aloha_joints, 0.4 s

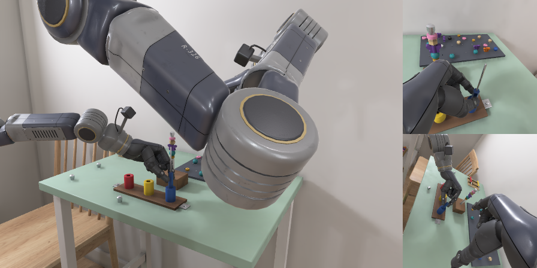R joints 93 62 -72 105 107 -90 -59, 359 -301 243, 6 16 -99, 34 92 17, 72, tips 15 -12 123, 15 106 124, 6 44 74, -10 40 67, -21 39 59. L joints 44 21 -106 100 -5 -44 89, 382 -125 75, -1 -69 -72, -100 1 1, 0, tips 16 -35 124, 16 -56 125, 6 -44 65, -10 -42 58, -21 -40 53. Torso joints 634. Base. Camera -215 -558 391, 84 47 -26, 49 -87 2
[0.771, 0.367, -1.853, 1.753, -0.081, -0.773, 1.554, 0.01, 0.016, -0.035, 0.124, 0.016, -0.056, 0.125, 0.006, -0.044, 0.065, -0.010, -0.042, 0.058, -0.021, -0.040, 0.053, 1.627, 1.076, -1.259, 1.827, 1.872, -1.574, -1.031, 0.75, 0.015, -0.012, 0.123, 0.015, 0.106, 0.124, 0.006, 0.044, 0.074, -0.010, 0.040, 0.067, -0.021, 0.039, 0.059, 0.634, 0.000, 0.000, 0.000]

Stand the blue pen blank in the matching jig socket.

[0.771, 0.368, -1.852, 1.753, -0.081, -0.774, 1.554, 0.04, 0.016, -0.032, 0.124, 0.016, -0.059, 0.126, 0.006, -0.044, 0.064, -0.010, -0.042, 0.058, -0.021, -0.040, 0.052, 1.627, 1.076, -1.259, 1.827, 1.872, -1.574, -1.031, 0.75, 0.015, -0.012, 0.123, 0.015, 0.106, 0.124, 0.006, 0.043, 0.075, -0.010, 0.040, 0.067, -0.021, 0.039, 0.060, 0.634, 0.000, 0.000, 0.000]
